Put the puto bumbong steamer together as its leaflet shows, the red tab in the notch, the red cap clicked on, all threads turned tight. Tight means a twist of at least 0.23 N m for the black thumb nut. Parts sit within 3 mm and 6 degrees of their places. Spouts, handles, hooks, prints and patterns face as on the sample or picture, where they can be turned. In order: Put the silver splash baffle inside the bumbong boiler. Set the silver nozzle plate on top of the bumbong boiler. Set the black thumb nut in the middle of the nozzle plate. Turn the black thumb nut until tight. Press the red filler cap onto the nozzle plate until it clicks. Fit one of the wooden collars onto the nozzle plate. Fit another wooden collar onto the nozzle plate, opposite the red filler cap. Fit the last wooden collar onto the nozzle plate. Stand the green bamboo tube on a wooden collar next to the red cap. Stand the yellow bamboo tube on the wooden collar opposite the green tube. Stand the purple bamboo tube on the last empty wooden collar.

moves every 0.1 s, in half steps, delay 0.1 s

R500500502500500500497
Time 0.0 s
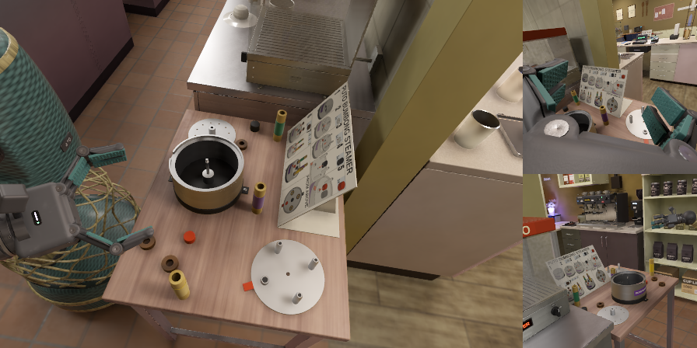C553 R462595310587507549542543420112e333650212

R502502518498500502500
R505508546494498504493
R509514576492496506500
R510520596488496510493
R510524602486494512500
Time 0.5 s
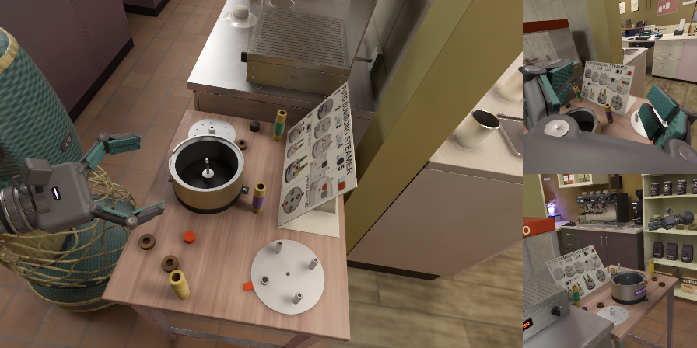C553 R463597322585512550542540419099e339643211

R510526604486494512492
R510526606484494514500
R510528606482492514491
R510530604482492514500
R510530602482492516491
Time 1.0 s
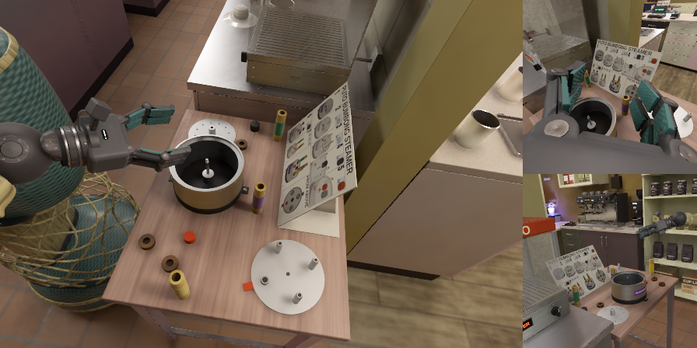C553 R466605351580530552543532416076e362617216

R510530600480492516500e599404556
R510532602480492516491e599408566
R510536602480492518500e597408576
R510536600480492518491e592412584
R508538598480490516500e586420590
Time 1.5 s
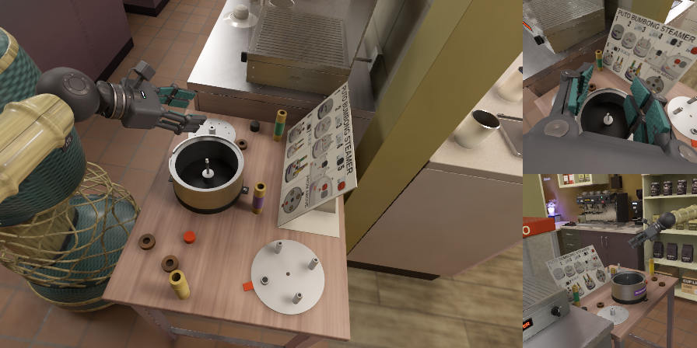C553 R469614379570552550545523413054e390590233

R508540598480490516491e586428598
R510542598480492518500e586436604
R510544596480492516500
R508548594480492516500
R508552592480492516500
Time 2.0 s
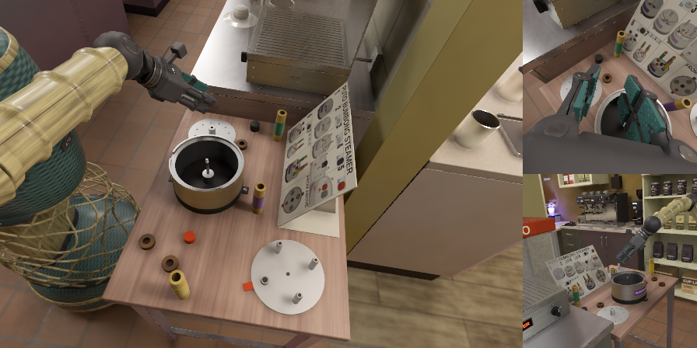C553 R471626406556571542549513414038e413571261

R508556590482492516500
R508562586484492514500
R507568578484492514500
R507574572484492514500e564514599
R505582560486494512500e558524587
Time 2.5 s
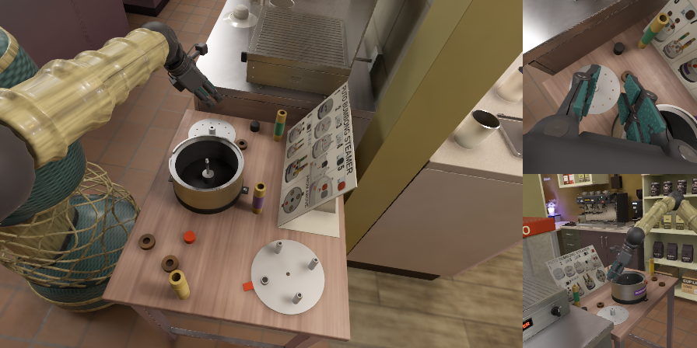C553 R473644429542585532554505416038e432564292

R503590544486494510500
R502586526488494508500
R500576510492496508500
R500560500494498506500
R500540498
